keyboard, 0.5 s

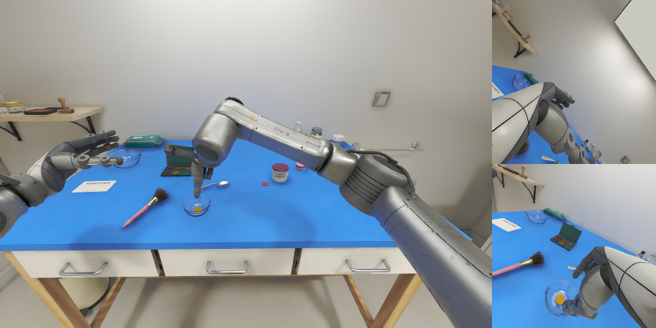R -145 326 494, -25 97 3, -14 -7 99, 30, tips 13 19 134, 16 83 135, 7 47 80, -11 43 71. L -310 174 429, 84 -6 54, 54 12 -83, 104, tips 9 10 133, 25 -112 135, 6 -113 135, -11 -113 131. Camera 1332, 0 45 89, 100 0 0

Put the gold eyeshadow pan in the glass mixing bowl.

R> d28 r22 s41 i1 e1 j9 z3
